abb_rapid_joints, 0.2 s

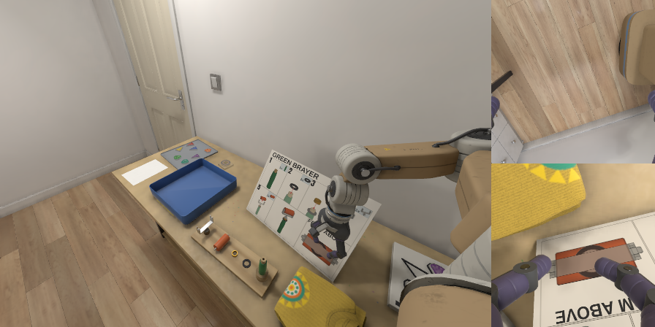R joints 88 76 -104 128 -77 -10 145, 251 -410 138, 0 0 -100, 100 -7 0, 38, tips 0 -27 146, 0 27 146. L joints 131 23 78 107 71 33 -140, 134 615 339, 0 0 -100, 0 -100 0, 126, tips 0 75 146, 0 -74 147. Torso joints 548. Base. Head -30 35. Camera 93 -44 675, 71 -41 -58, -50 -87 0
T_ROB_R: MoveAbsJ [88.2,75.6,-103.7,127.6,-77.3,-10.3,144.7], vmax, fine, tool0;
T_ROB_R: g_MoveTo 37.5;
T_ROB_R: Set_thumb [0.0,-27.3,146.0];
T_ROB_R: Set_index [0.0,26.8,146.4];
T_ROB_L: MoveAbsJ [131.1,23.4,78.4,107.1,71.4,32.8,-139.8], vmax, fine, tool0;
T_ROB_L: g_MoveTo 126.1;
T_ROB_L: Set_thumb [0.0,74.5,146.0];
T_ROB_L: Set_index [0.0,-74.1,146.5];
Set_torso [548.4];
Set_base [0.0,0.0,0.0];
Set_head [-29.9,35.1];

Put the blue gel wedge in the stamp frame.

T_ROB_R: MoveAbsJ [88.2,75.6,-103.7,127.6,-77.3,-10.2,144.7], vmax, fine, tool0;
T_ROB_R: g_MoveTo 38.3;
T_ROB_R: Set_thumb [0.0,-28.0,145.8];
T_ROB_R: Set_index [0.0,27.1,146.5];
T_ROB_L: MoveAbsJ [131.1,23.3,78.4,107.1,71.4,32.8,-139.8], vmax, fine, tool0;
Set_base [18.5,6.8,0.1];
